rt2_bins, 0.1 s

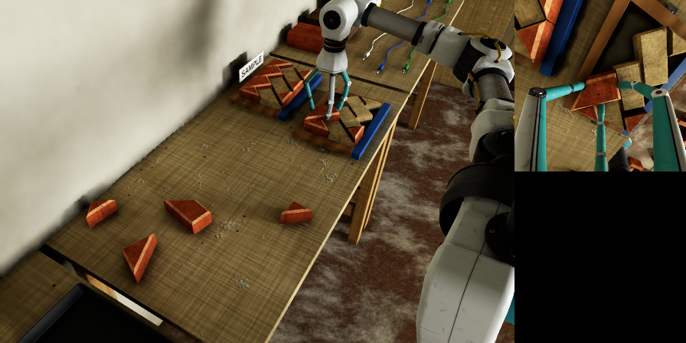R 547 -516 61, -1 1 -100, -100 -10 1, 60, tips 0 -42 200, 38 23 201, -19 13 201. Base. Camera 110 427 774, 43 -59 -69, -81 -59 0

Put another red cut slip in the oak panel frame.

0 128 128 126 128 128 128 190 128 128 128 128 128 128 128 128 128 128 128 128
